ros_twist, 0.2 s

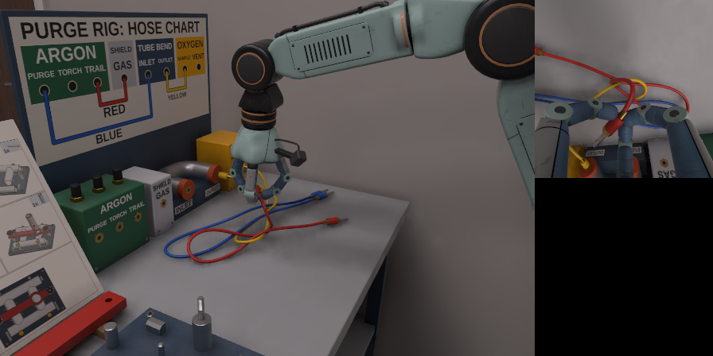R 501 3 95, 7 -8 -99, 67 74 -1, 6, tips 0 -17 132, 4 5 131, -7 6 130. Base. Camera 142 628 419, 44 -82 -36, -88 -48 2

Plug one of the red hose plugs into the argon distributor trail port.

twist: {linear: {x: 0.064, y: 0.127, z: -0.019}, angular: {x: -0.04, y: -0.07, z: 1.17}}
gripper: {position: 0.012}
thumb: {thumb_x: 0.000, thumb_y: 0.000, thumb_z: 0.000}
index: {index_x: 0.000, index_y: 0.000, index_z: 0.000}
middle: {middle_x: 0.000, middle_y: 0.000, middle_z: 0.000}
cmd_vel: {linear: {x: 0.000, y: 0.000}, angular: {z: 0.00}}
